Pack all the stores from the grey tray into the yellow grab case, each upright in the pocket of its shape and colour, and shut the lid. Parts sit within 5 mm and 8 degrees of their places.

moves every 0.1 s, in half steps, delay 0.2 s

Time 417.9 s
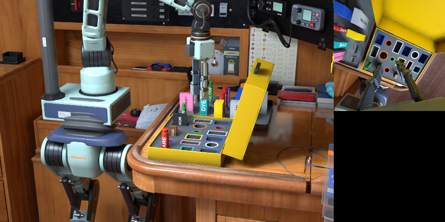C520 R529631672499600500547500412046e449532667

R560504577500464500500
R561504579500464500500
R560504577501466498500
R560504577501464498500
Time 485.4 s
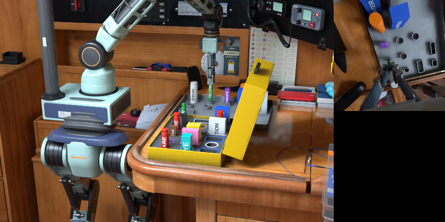C520 R543646764500600500474500403015e490539704

R481476399e437464456
R480484396
R479486394
R479486394
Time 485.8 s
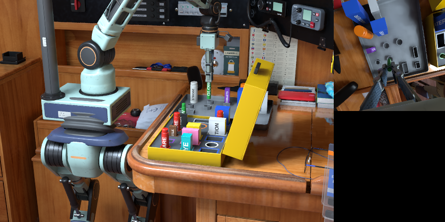C520 R539640743501600500474501403015e477531694

R480486392
R479486394
R478486391
R479486394e449486486
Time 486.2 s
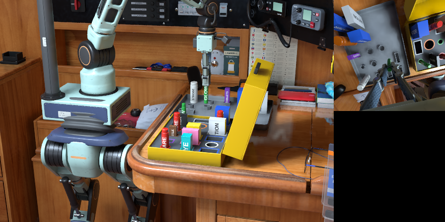C520 R534637716500600501474501403015e463527687

R480486392e454490489
R480486392e458494486
R480486392e463498484
R480488392e467500481
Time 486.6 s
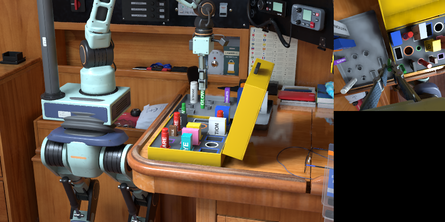C520 R530634696500600501474501403015e452524684

R481488390e471504477
R481492399e478506476
R483500409e485508472
R487514436e493510474
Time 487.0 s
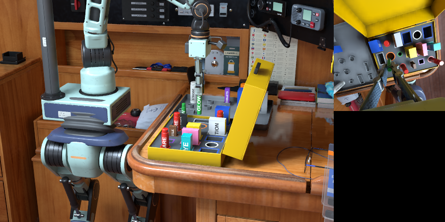C520 R525631672500600501474501403015e445525679

R495530469e504512478
R499534493e510510485
R500526500e509506491
R499516502e504504496
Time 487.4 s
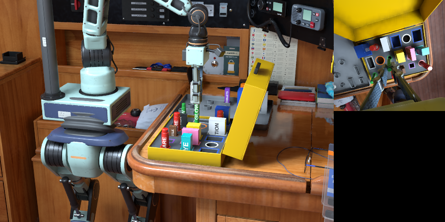C520 R523637664500600500474500403015e445528673

Re503502499
hold
hold
hold
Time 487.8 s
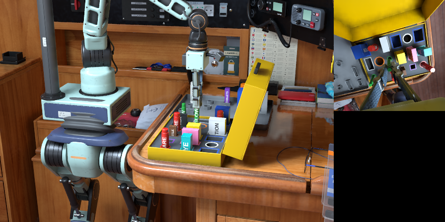C520 R523639664500600500474500403015e446528673

R501504498
R502510496
R502518496
R500524500
R500528500
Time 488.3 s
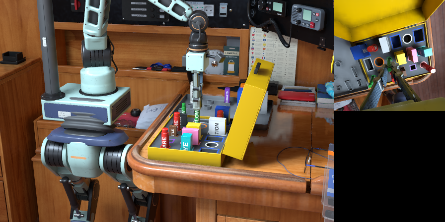C520 R524641663500600500474500403015e447529671

R500532500
R500534500
R500534500
R500526500
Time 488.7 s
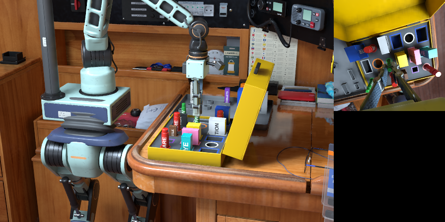C520 R524648663500600500474500403015e449531668

R500518500
R500508500
hold
hold
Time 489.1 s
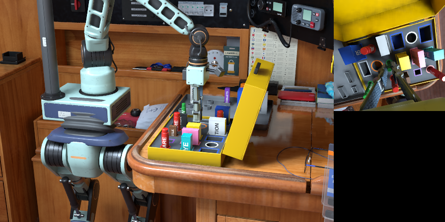C520 R524652663500600500474500403015e451533667

R498504499500500500510
R498504499500500500505
hold
hold
R502488501
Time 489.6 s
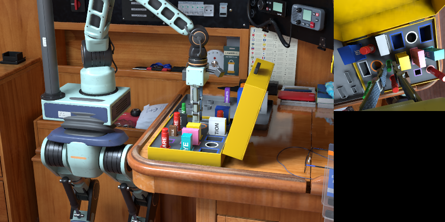C520 R524652663500600500474500403021e451533667

R502466501
R503440504
R505420512
R512422535502500501510
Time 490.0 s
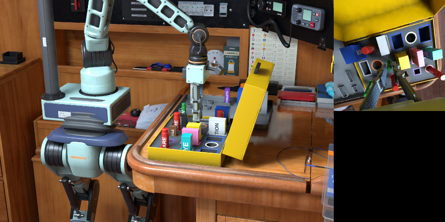C520 R524647664500600500474500403020e448530670

R522436564
R531458587e520484541
R538482595
R538496599500500500500
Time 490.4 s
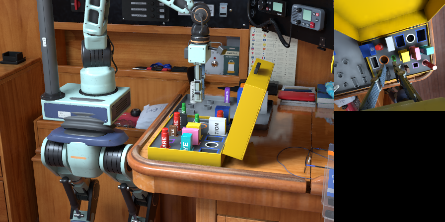C520 R527632673500600500474500403030e448526679

R538504599
R537506601
R538506599
R538504599
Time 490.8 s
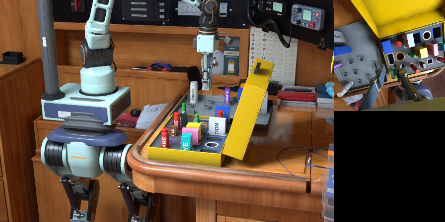C520 R536631695500600500474500403030e458527682

R538504599
R537506601
R536506598
R536506598e558522535
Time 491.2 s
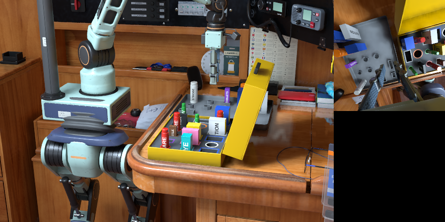C520 R545632717500600500474500403030e471531686

R537506601e559524543
R536506598
R537506601
R534510593
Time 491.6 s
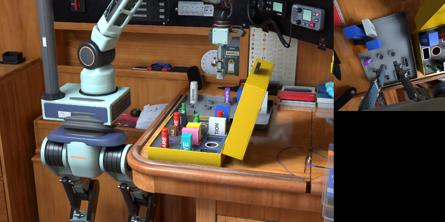C520 R553633739499600500474500403030e486537695

R533516583
R523526558
R510534529
R503534508
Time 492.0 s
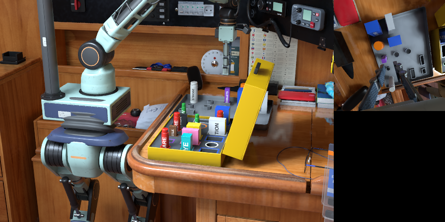C520 R560636758499600500474500403030e497545704

R501526498
R500516500
R500506500
hold
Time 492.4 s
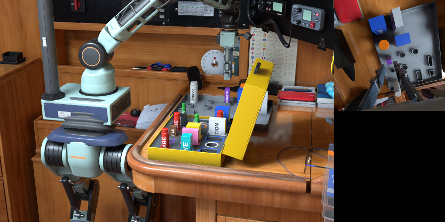C520 R561643760500600500474500403030e499547704

hold
hold
R500514500500498500500
R500528500
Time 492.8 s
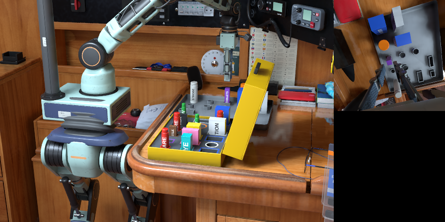C520 R561643761500600500474500403030e499547704

R500538500
R500536500e516522490
R500536500e517524488
R501538498
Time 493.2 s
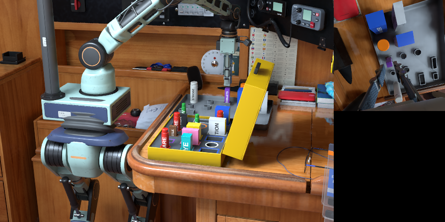C520 R561651761500600500475500403030e501550703

R500530500
R500522500
R500510500
R500504500
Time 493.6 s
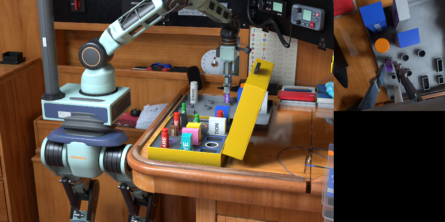C520 R561657760500600500475500403030e504553703

hold
R500500500500500500484
hold
hold
hold
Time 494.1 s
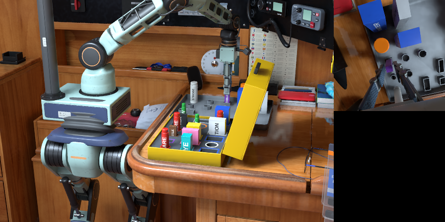C520 R561658761500600500475500403024e504554703

hold
R500500500500500500494
R500488500
R501466498
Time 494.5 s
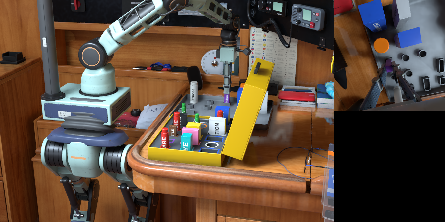C520 R561658761500600500475500403019e504554703

R492452480
R475452452
R461460425
R454470413
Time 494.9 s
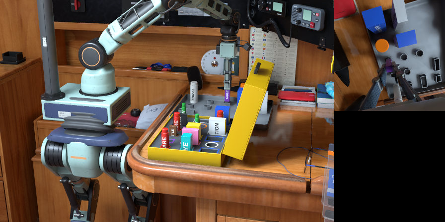C520 R559649755501600500475500403019e498548699

R449476404
R449478401
R450480402
R451480405
